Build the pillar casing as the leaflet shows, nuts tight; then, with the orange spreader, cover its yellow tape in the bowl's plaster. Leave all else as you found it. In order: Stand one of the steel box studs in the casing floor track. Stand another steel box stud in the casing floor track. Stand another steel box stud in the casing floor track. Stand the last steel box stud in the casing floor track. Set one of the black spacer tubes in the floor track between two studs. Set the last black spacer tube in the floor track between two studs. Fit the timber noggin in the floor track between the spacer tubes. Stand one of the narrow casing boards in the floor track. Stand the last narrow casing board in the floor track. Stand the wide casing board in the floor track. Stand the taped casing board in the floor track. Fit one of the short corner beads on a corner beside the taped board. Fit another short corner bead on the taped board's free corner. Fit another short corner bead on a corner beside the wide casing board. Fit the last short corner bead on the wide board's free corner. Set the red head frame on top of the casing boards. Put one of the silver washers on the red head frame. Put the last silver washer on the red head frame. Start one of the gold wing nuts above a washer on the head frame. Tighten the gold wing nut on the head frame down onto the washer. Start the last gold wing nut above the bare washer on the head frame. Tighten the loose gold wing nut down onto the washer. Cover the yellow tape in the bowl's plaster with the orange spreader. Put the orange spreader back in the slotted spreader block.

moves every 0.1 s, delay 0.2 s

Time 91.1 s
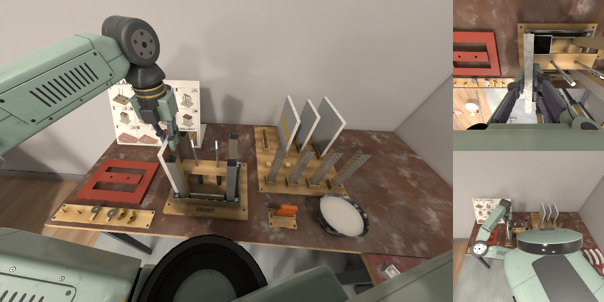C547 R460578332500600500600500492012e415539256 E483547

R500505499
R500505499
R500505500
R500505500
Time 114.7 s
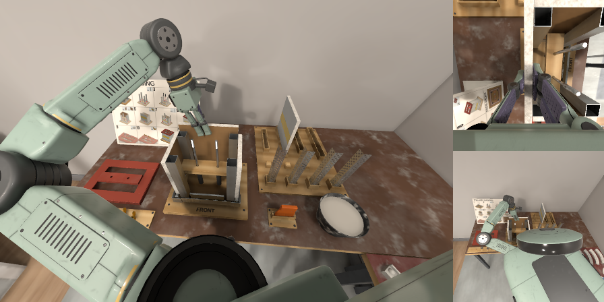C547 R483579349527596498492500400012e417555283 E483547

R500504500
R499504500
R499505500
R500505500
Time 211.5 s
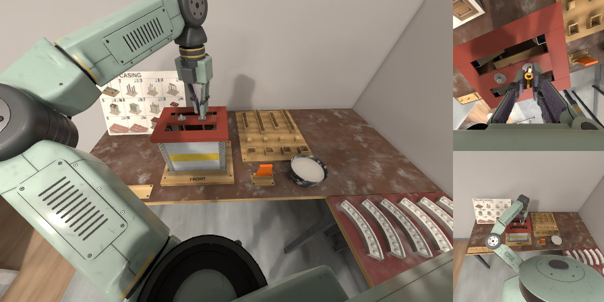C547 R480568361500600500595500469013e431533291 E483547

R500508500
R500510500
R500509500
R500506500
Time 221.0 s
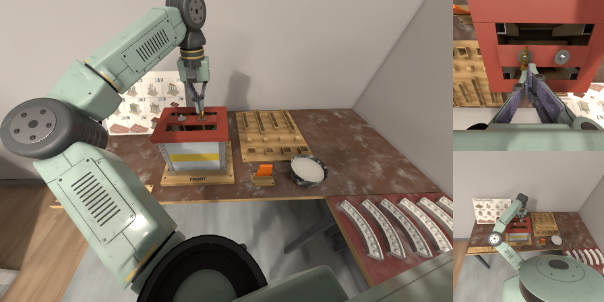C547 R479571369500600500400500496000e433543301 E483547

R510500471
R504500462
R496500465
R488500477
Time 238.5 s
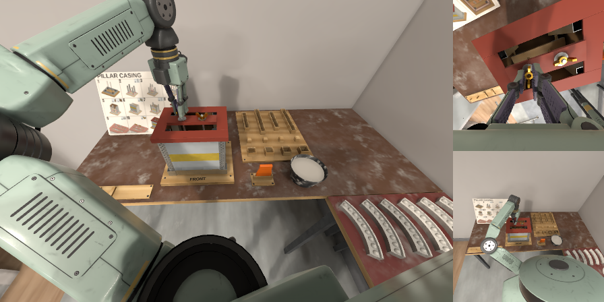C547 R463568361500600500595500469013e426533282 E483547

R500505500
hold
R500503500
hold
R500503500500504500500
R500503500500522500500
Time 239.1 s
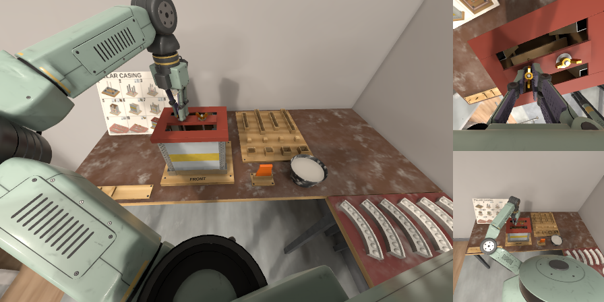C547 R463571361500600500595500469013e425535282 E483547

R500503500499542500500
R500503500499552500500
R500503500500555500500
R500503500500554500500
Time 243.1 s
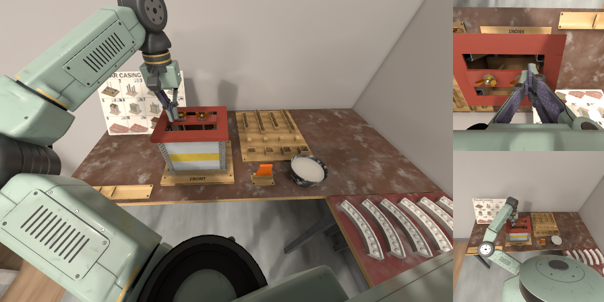C547 R458569356500600499400500496000e420544283 E483547

R516500524
R522500516
R524500508
R520500495
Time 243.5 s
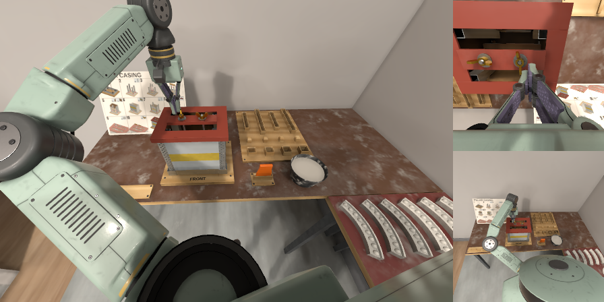C547 R459569366500600499400500496000e426544292 E483547

R517500484
R510500471
R505500463
R500500473
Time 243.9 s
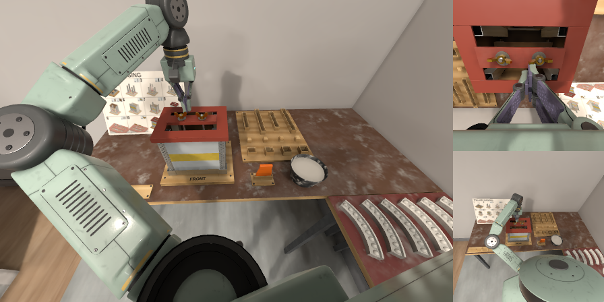C547 R469570366499600500400499496000e427543294 E483547

hold
hold
hold
R495500491e495498490
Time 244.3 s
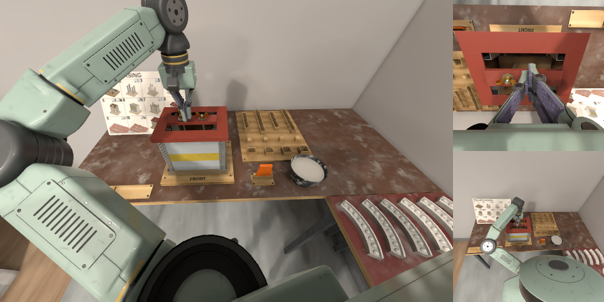C547 R470570356499600501400499496000e423543287 E483547

R489500485
R481500490
R477500500
R476500510500500500500
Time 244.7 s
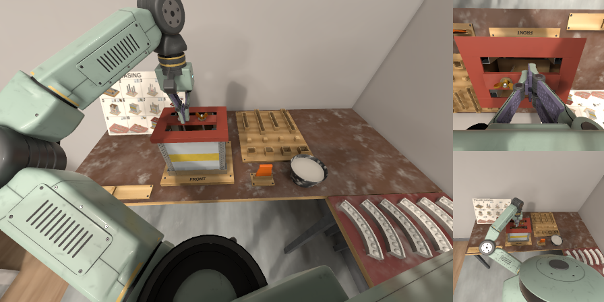C547 R468570353499600500400499496000e421543284 E483547

R478500517
R486500524
R496501529
R507501528
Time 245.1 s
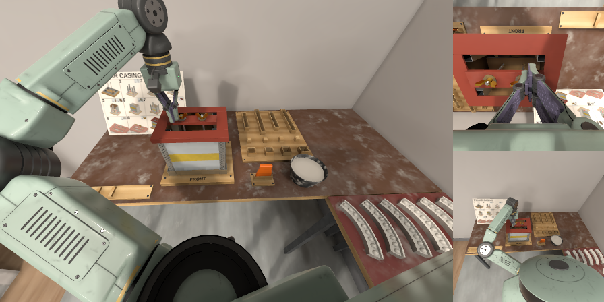C547 R460570355500600500400500497000e420545283 E483547

R516500523
R522500516
R524500508
R521500496
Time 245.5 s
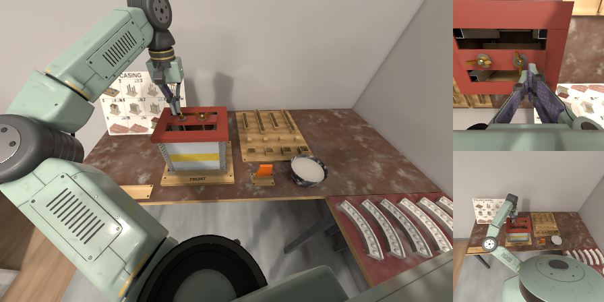C547 R460570367500600500400500497000e425545292 E483547

R518500484
R510500471
R503500462
R495500466
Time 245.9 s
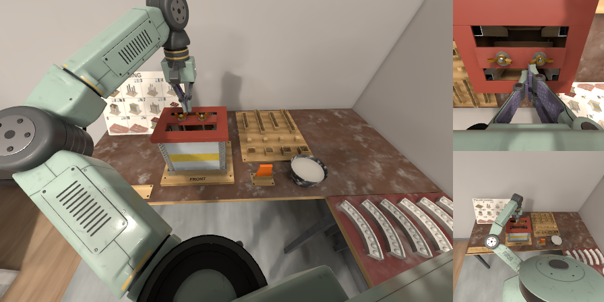C547 R469570366499600500400499497000e427544294 E483547

R489500477e489500478
R482501490e494494481
R477500499e497490484
R475500510e500493494
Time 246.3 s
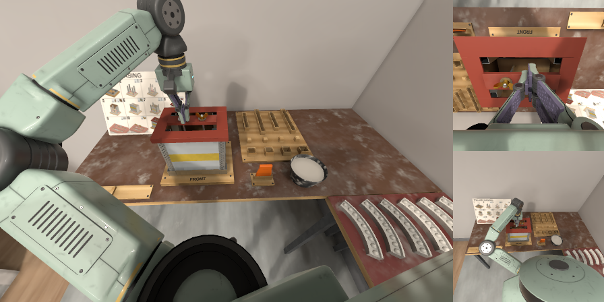C547 R469570354499600501400499497000e421544284 E483547

R478500518
R486501525
R495501529
R507500527
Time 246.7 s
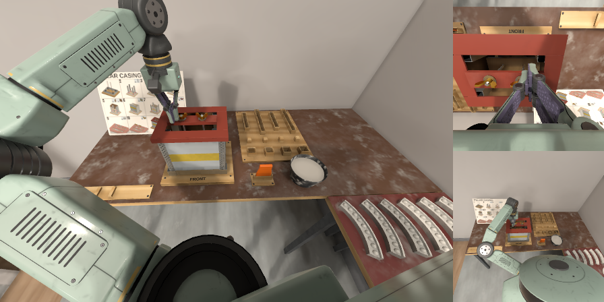C547 R459570356500600500400500497000e421542281 E483547

R516500523
R522500516
R524501508
R521500496
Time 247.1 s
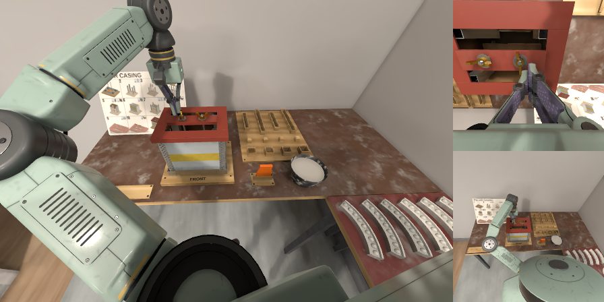C547 R460570367500600500400500497000e426542290 E483547

R517500485
R511500471
R503500462
R495499466
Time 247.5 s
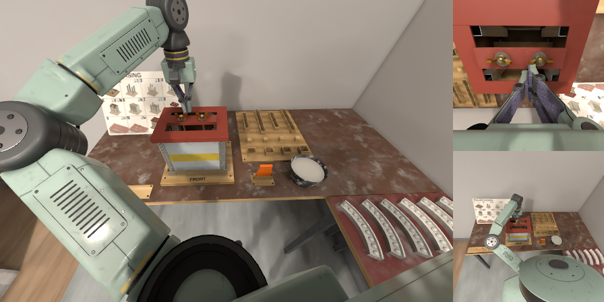C547 R468571367499600500400499497000e427541292 E483547

R488500477
R482501490
R477501500e495502491
R475500509
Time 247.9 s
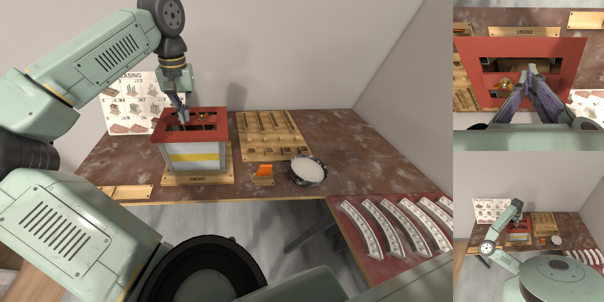C547 R468571353499600501400499497000e421542282 E483547

R478500517
R487501525
R495501528
R499500518
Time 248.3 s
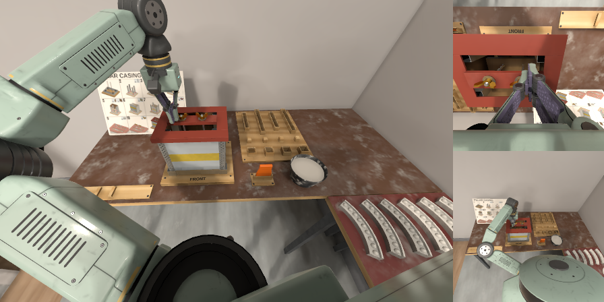C547 R458571356500600500400500497000e420543281 E483547

hold
hold
hold
hold
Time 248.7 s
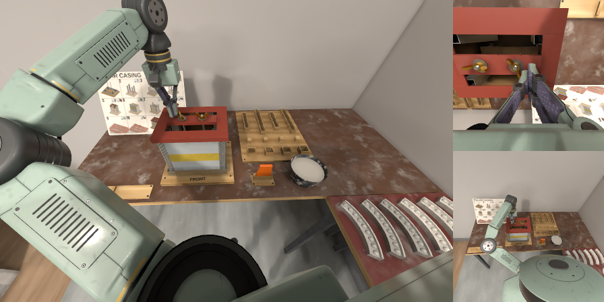C547 R457571364500600500400500497000e423543287 E483547

hold
R501494500500496500500
R501489500500490500540
R502490499500474500540
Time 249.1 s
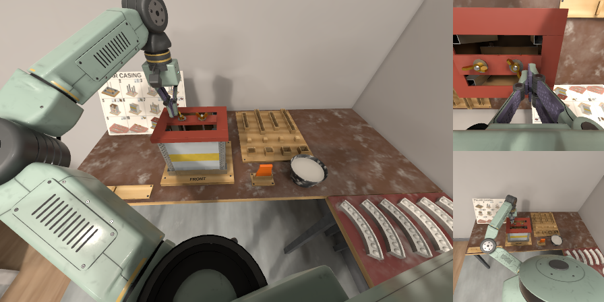C547 R457571364500600500400500496000e423543287 E483547

R502494499500459500540
R502497499500451500538
R503498499500449500500e507481490
R503499498500448500500e504488493
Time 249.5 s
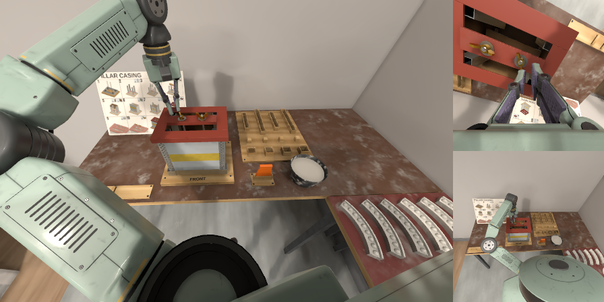C547 R458567363499600500412499453016e425538286 E483547

R503499498501446500500e501495497
R503500499501446499500e499500499
R503500499500447499500e500499499
R503500499500447500500e500500500
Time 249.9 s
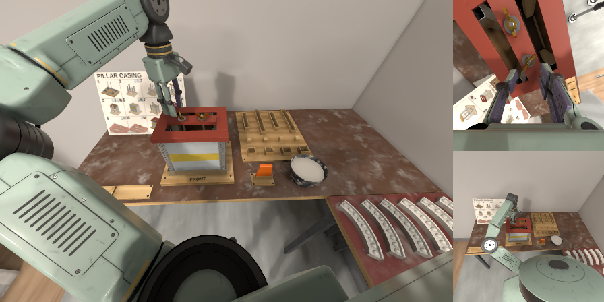C547 R459567363499600500461500408042e427533283 E483547

R503500499500446500500e501499500
R503500498500447500500e499504501
R503500498500448500500
R503500499500448500500e499501500
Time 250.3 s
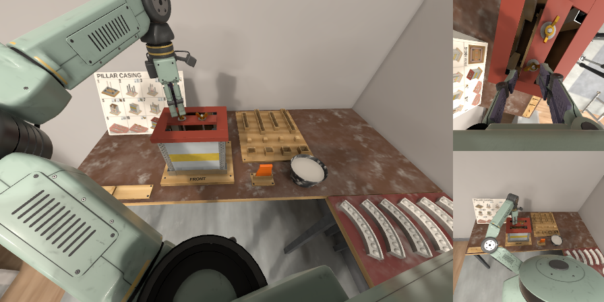C547 R460567362500600500539500408042e427533283 E483547

R503500498500447500500
R503501499500448500500e499502500
R503501498500447500500e499503501
R503502499500449500500e498504501
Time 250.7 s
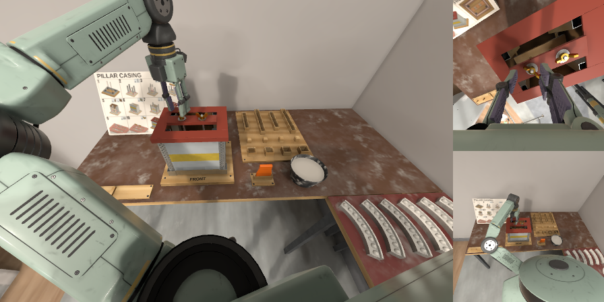C547 R462567361500600500596500471042e427532282 E483547

R502503499500453500500e500499498
R502506499500464500500e498503499
R501509499500476500500e495509501
R501511500500488500500e494510502
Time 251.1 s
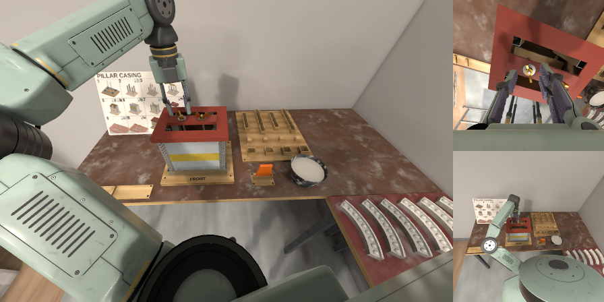C547 R463568361500600500591500541042e426533283 E483547

R500511500500496500460e496507500
R500507499500500500460e498503499
R500503500500500500460e499502500
R500500500
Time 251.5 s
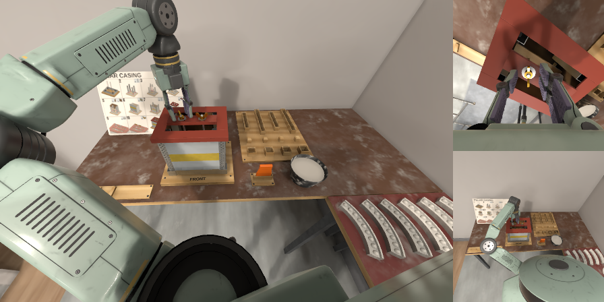C547 R463572361500600500584500555039e425536283 E483547

hold
hold
hold
hold
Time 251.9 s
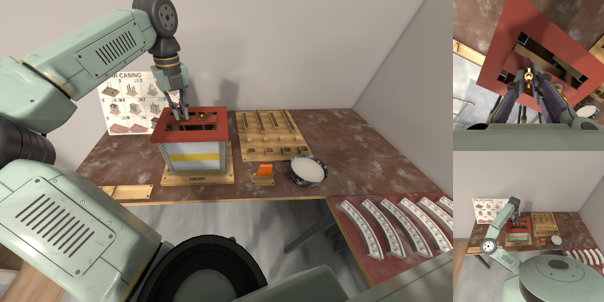C547 R463572361500600500583500555014e424537283 E483547

hold
hold
hold
hold
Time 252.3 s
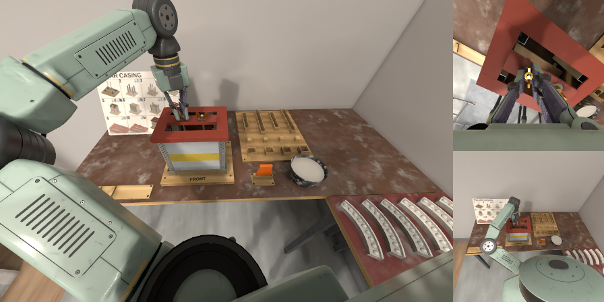C547 R463572361500600500584500555013e424537283 E483547

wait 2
R501499500500517500500
R501499500500533500500
R501499500500539500500
R501499500500540500500
R501499499500541500500
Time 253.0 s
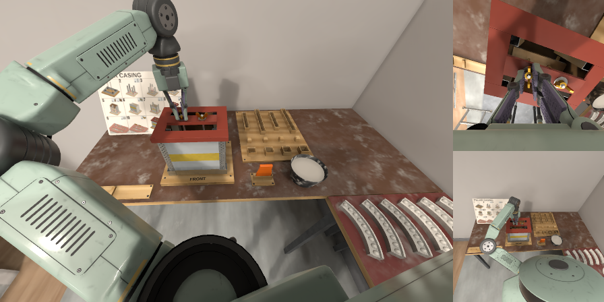C547 R463572360500600500594500534013e424539284 E483547

R501499499500541500500
R501499499500540500500e500500500
R501499499500540500500
R501499499500539500500
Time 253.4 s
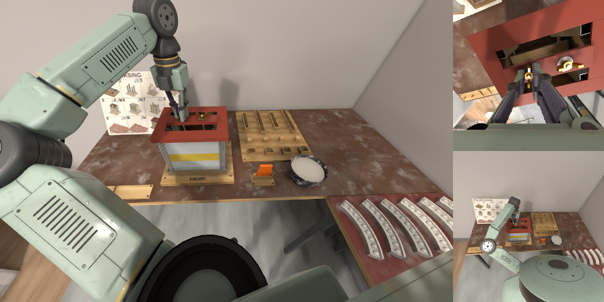C547 R463572361500600500595500468013e423544287 E483547

R501499499500540500500e501497499
R501499499500541500500
R500499499499541500500e500500501
R501499499499541500500e501496499
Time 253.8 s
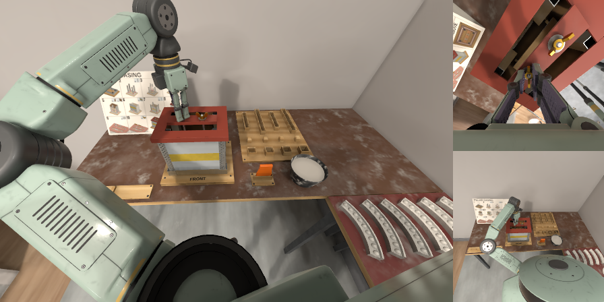C547 R463572361500600501562501421013e423544287 E483547

R501499499500540500500
R501499499500541500500e500501500
R500499499499540500500e501496498
R500499499499530500500
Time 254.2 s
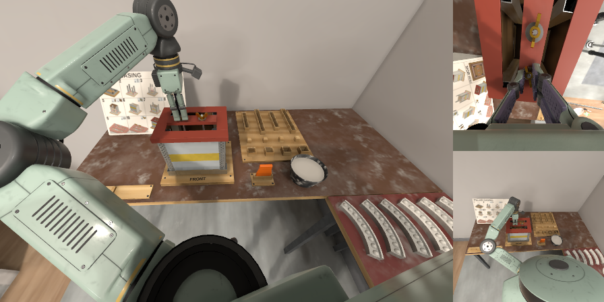C547 R463573361500600501508501400013e422544286 E483547

R500499499499521500500
R500500500500498500500
hold
hold
